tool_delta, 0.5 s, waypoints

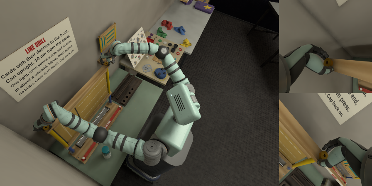R -160 860 793, 2 100 0, -93 1 37, 33, tips 13 17 104, 21 64 106, 5 62 105. L -426 859 300, 1 100 1, 95 -1 31, 33, tips 12 -17 104, 20 -62 105, 5 -64 105. Base. Camera 1481, 8 84 54, 100 -10 0

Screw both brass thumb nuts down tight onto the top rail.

R501503500499501413477t500507500i499493500m500497500 L500497500501500414489t501494500i500505500m500505500 B500500500
